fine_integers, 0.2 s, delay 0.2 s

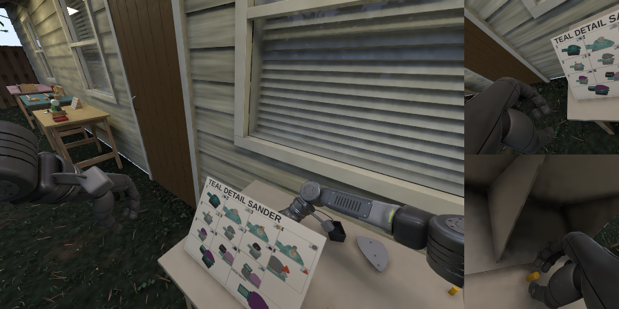R 517 -166 42, 0 0 -100, -17 99 0, 23, tips 15 28 124, 24 66 126, 6 66 126, -10 41 66, -21 40 60. L 372 222 323, 0 0 -100, -98 18 0, 19, tips 15 -30 124, 24 -63 125, 7 -64 125, -10 -41 66, -21 -39 60. Base. Camera 105 0 614, 89 -1 -46, -1 -100 0
51673,-16636,4238,2691,-31272,0,2342,1523,2760,12444,2368,6608,12570,603,6595,12554,-967,4074,6642,-2107,3952,5971,37230,22198,32306,-20134,24072,-4,1892,1518,-2962,12432,2385,-6321,12487,660,-6386,12476,-1019,-4067,6632,-2140,-3924,5961,0,0,0

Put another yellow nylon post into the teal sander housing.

51722,-16597,3065,2550,-31362,14,2348,1477,2724,12448,2370,6642,12569,605,6587,12557,-968,4075,6643,-2087,3954,5984,37189,22193,32324,-20124,24064,-6,1933,1529,-2940,12437,2368,-6381,12553,662,-6391,12473,-1026,-4088,6629,-2076,-3875,5927,0,-5,3
